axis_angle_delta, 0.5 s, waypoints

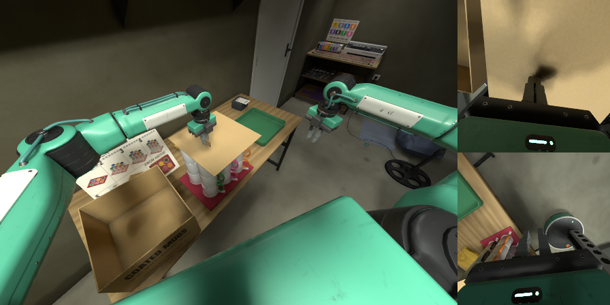R 437 -533 368, 1 0 -100, -99 -15 -1, 17. L 621 -118 329, 0 0 -100, 43 -90 0, 2. Base. Head -22 48. Camera 129 -33 802, 62 -25 -75, -37 -93 0

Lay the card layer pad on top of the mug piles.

right position: 0.0 0.0 0.0
left position: 0.5 0.5 -0.7; rotation: -0.54 0.39 -0.75 0.7; gripper: 0.0
base: 0.0 0.0 0.0
